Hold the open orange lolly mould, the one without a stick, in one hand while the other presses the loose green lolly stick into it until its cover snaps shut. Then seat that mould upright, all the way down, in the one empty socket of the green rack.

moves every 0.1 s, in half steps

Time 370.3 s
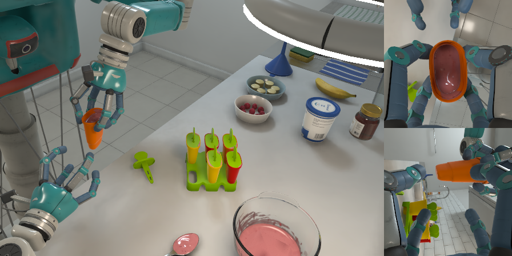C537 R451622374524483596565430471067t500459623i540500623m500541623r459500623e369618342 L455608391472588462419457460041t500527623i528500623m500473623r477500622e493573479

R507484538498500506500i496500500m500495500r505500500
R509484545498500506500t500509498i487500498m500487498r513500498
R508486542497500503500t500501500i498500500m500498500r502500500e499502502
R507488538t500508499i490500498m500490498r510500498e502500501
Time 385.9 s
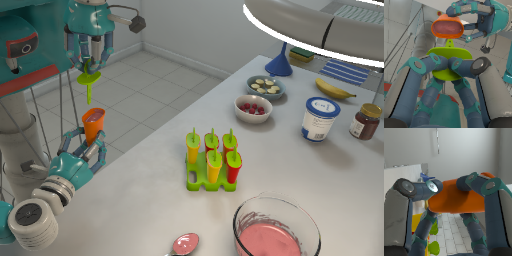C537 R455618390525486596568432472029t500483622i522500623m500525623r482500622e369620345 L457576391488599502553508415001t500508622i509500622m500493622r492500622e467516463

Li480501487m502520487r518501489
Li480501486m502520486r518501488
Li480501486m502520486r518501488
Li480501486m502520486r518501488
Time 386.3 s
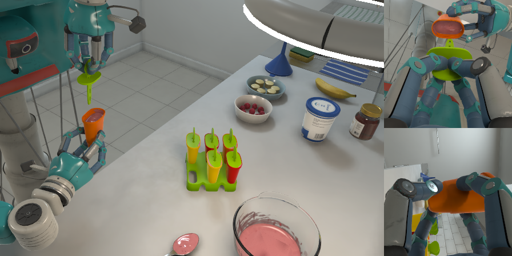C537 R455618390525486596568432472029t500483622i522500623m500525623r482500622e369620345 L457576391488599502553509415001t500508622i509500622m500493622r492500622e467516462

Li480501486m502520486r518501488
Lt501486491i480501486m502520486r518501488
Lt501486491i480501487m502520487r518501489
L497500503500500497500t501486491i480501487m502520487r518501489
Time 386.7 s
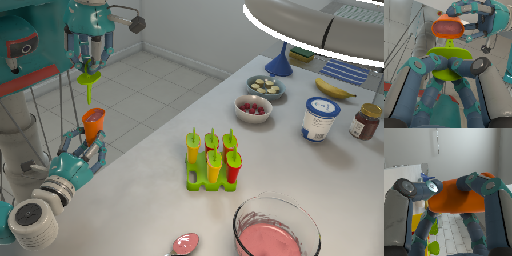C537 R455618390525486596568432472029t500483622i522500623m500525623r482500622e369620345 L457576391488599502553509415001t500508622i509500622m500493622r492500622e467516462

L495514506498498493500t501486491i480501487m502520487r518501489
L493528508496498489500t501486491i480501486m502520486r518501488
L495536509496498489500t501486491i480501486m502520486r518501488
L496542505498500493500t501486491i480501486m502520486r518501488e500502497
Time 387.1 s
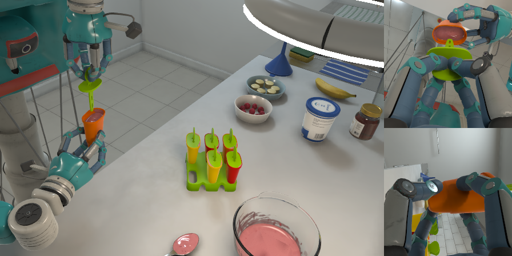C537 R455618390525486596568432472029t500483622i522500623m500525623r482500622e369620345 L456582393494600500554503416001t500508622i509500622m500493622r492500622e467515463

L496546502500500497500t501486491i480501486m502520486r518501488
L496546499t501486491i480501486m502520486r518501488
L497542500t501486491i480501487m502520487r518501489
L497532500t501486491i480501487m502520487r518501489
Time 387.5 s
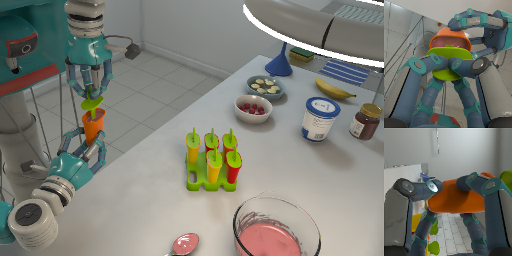C537 R455618390525486596568432472029t500483622i522500623m500525623r482500622e369620345 L456592392496600500554503416001t500508622i509500622m500493622r492500622e468519461

L497516500t501486491i480501486m502520486r518501488
Lt501486491i480501486m502520486r518501488
Lt501486491i480501486m502520486r518501488
Lt501486491i480501486m502520486r518501488
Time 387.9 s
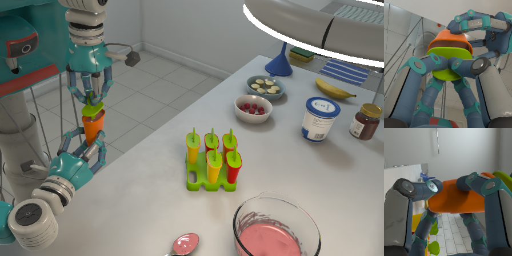C537 R455618390525486596568432472029t500483622i522500623m500525623r482500622e369620345 L456595392496600500554503416001t500508622i509500622m500493622r492500622e469520461

L499498502t501486491i480501486m502520486r518501488
L502502501499500504500t501486491i480501487m502520487r518501489
L502508501496500507500t501486491i480501486m502520487r518501489
L500510500t501486491i480501486m503520487r518501489
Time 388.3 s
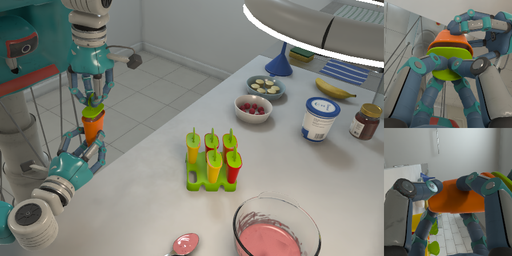C537 R455618390525486596568432472029t500483622i522500623m500525623r482500622e369620345 L456596392493600499554503416001t500508622i509500622m500493622r492500622e470521462

L497508500t501486491i480501486m503520486r518502488e498502499
L497506500t501486491i480501486m503520486r518502488e495500496
L497504500t501486491i480501486m503520486r518502488
L499506502t501486491i480501486m503520487r518502489
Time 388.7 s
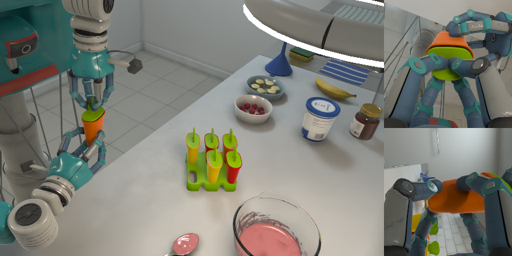C537 R455618390525486596568432472029t500483622i522500623m500525623r482500622e369620345 L456598392492600499554503416001t500508622i509500622m500493622r492500622e470522461

L499508502t501486491i480501486m503520487r517502489
L497510500t501484489i478501484m503522484r520502486
L496514502t501482488i475501482m503525482r522501484
L496516502t501480486i473501479m502527479r525501481
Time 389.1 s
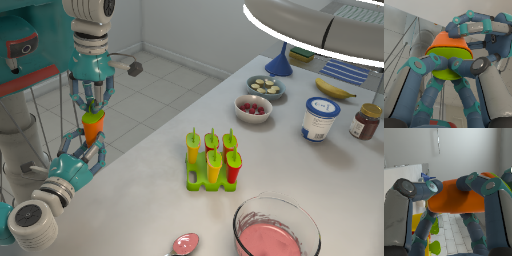C537 R455619390525486596568432473029t500483622i522500623m500525623r481500623e369620345 L456599392492600498554503416001t500508622i508500622m500493622r492500622e471522461

L497516503t501480486i472501478m502528479r525501481
L497514503t501480485i472501478m502527478r525501481
Lt501480486i472501478m502527479r525501481
L497506503t501480486i472501478m502527479r525501481
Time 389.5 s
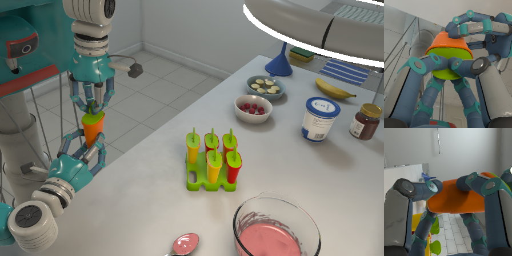C537 R455619390525486596568432473028t500483622i522500623m500525623r481500623e369620345 L456600392492600498554503416001t500508622i508500622m500493622r492500622e471523461

L497502503t501480486i472501478m502527479r525501481
Lt501480486i472501478m503527479r525501481
Lt501480486i472501478m503527479r525501481
L497508503t501480486i472501478m503527479r525501481
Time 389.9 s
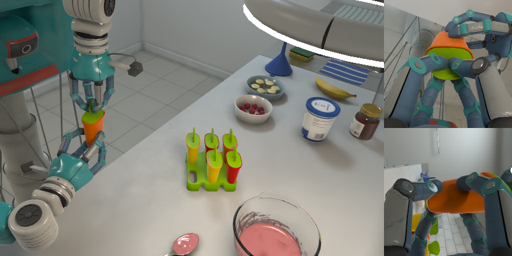C537 R455618390525486596567432472029t500483622i522500623m500525623r481500623e369620345 L456599392492600498554503416001t500508622i508500622m500493622r492500622e471523461

Lt501480486i472501478m503527479r525501481
L497506503t501480486i472501478m503527479r525501481
L497502503t501480486i472501478m503527479r525501482
L500496503t501480486i472501478m503527479r525501482
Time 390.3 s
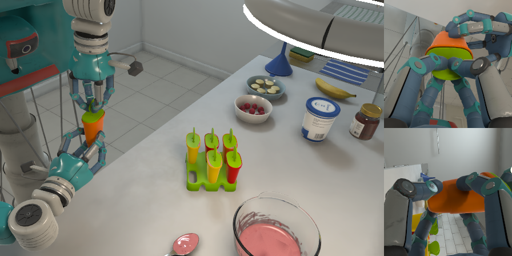C537 R455618390525486596567432472029t500483622i522500623m500525623r481500622e369620345 L456599392492600498554503416001t500507622i508500622m500493622r492500622e471522461

L500494503t501480485i472501477m503527478r525501481
L500492503t501480485i472501477m503527478r525501481
Lt501480485i472501477m503527478r525501481
Lt501484489i476502483m503523484r520502486
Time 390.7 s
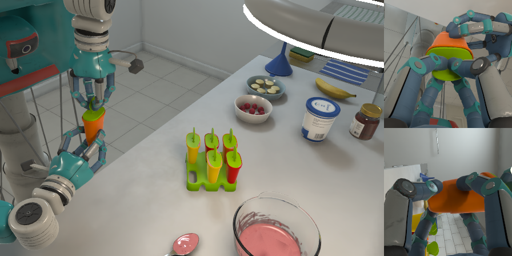C537 R455617390525485596567432472029t500483622i522500623m500525623r482500622e369620345 L456598392492600499554503416001t500507622i508500622m500493622r492500622e471522461

Lt501486491i479502486m503520487r517502489
Lt501486491i479502486m503520487r517502489
Lt501486491i479502486m503520487r517502489
L497500500t501486491i479502486m503520487r517502489
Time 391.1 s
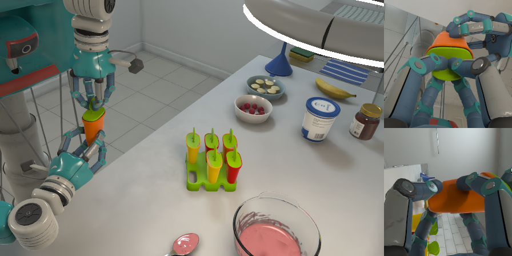C537 R455618390525486596568432472029t500483622i522500623m500525623r482500622e369620345 L456598392492600499554503416001t500507622i508500622m500493622r492500622e471522461

L497502500t501485491i479502486m503520487r517502489
L497502500t501485490i479502485m503520486r517502489e497498497
L499502502t501485490i479502485m503520486r517502489e497498497
L496504502t501485490i479502485m503520487r517502489e498500499
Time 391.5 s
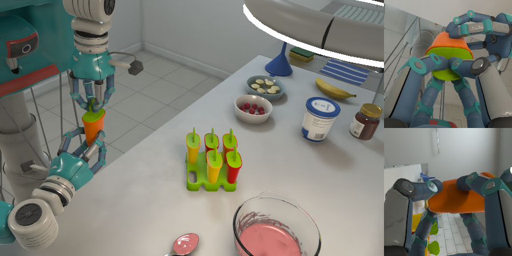C537 R455618390525486596568432472029t500483622i522500623m500525623r482500622e369620345 L456598392492600499554503416001t500508622i508500622m500493622r492500622e470522461

L496508502t501485490i479502485m503520487r517502489e500504497
L499508502t501485490i479502485m503520487r517502489
L499510502t501484489i477502483m503522484r519502487
L496512502t501482488i475501481m503525482r522502485
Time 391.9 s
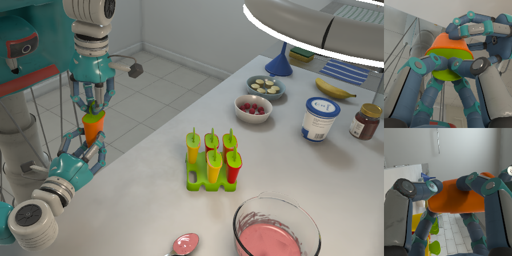C537 R455619390525486596568432472029t500483622i522500623m500525623r482500622e369620345 L456600392492600498554503416001t500507622i508500622m500493622r492500622e471522461

L496512502t501480486i472501478m503527479r524501482
Lt501480485i472501477m503528478r525501481
Lt501480485i472501477m503528478r525501481
L497502503t501480486i472501478m503528479r525501482
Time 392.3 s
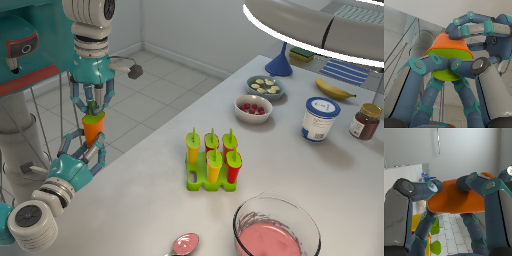C537 R455619390525486596568432472029t500483622i522500623m500525623r481500622e369620345 L456600392492600498554503416001t500507622i508500622m500493622r492500622e471523461

L497496503t501481486i472501478m503528479r525501482
Lt501481486i472501478m503528479r525501482
Lt501481486i472501477m503528478r525501481
Lt501481486i472501477m503528478r525501481
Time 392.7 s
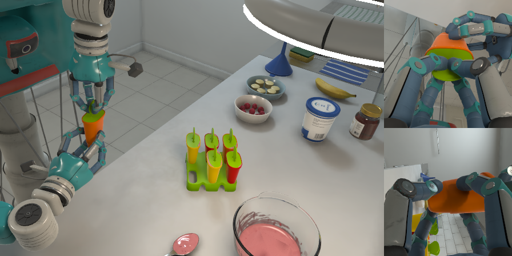C537 R455618390525486596568432472029t500483622i522500623m500525623r482500622e369620345 L456599392492600498554503416001t500507622i508500622m500493622r492500622e471522461

Lt501481486i472501477m503528478r525501481
Lt501487492i480501487m502519487r517501489
Lt500497499i495500498m501505498r504500498
Lt500501500i501500500m500499500r499500500
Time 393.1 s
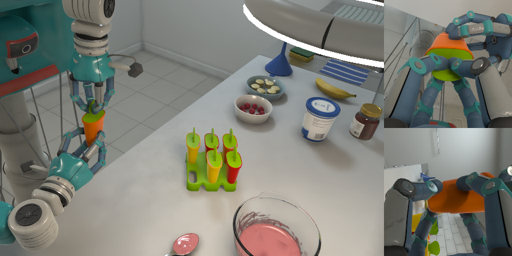C537 R455618390525486596568432472029t500483622i522500623m500525623r482500622e369620345 L456600392492600498554503416002t500508622i508500622m500493623r492500622e471522461

Lt500502500i502500500m500498500r498500500
Lt500503499i503500499m500497499r497500499
Lt500505500i505500500m500493500r495500500
Lt500516500i516500500m500483500r484500501
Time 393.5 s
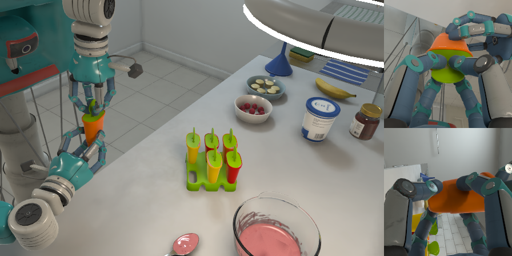C537 R455618390525485596568432472029t500483622i522500623m500525623r482500622e369620345 L456600392492600499554503416009t500512622i512500622m500489622r489500621e471523461

L499498502t500524500i525500500m500476500r476500501
Lt500522501i523500501m500478501r477500501
Li514500501r485500501
Lt500505500
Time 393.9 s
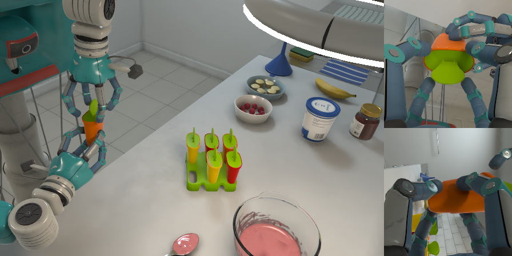C537 R455618390525486596568432472029t500483622i522500623m500525623r482500622e369620345 L456600392492600499554503416056t500536623i535500623m500466623r466500623e471523461

Lm500497500
L499498502r499500500
L496506502501504496500
L493514502502506491500
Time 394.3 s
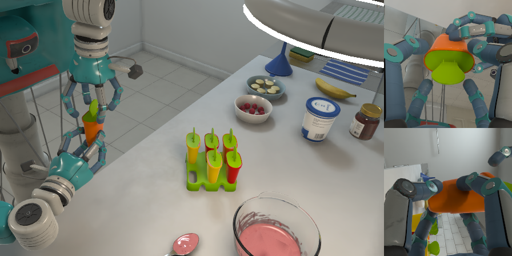C537 R455618390525486596568432472029t500483622i522500623m500525623r482500622e369620345 L456601392493600499553503415060t500537623i537500623m500463623r463500623e470523460

L490516499502506489500
L493512499501504490500
L496506499500502494500
L499500502
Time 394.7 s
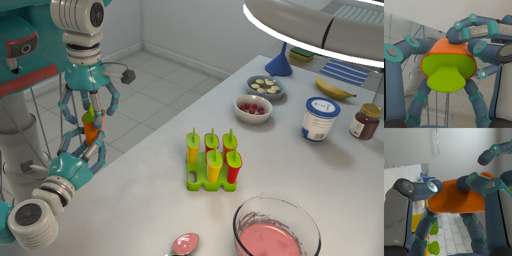C537 R455618390525486596568432472029t500483622i522500623m500525623r482500622e369620345 L455604392500600500550500414061t500537623i537500623m500463623r463500623e468523458

hold
L499496502t500495500i494500500m500506500r506500500
Lt500489500i488500500m500512500r512500500
Lt500489500i488500500m500512500r512500500
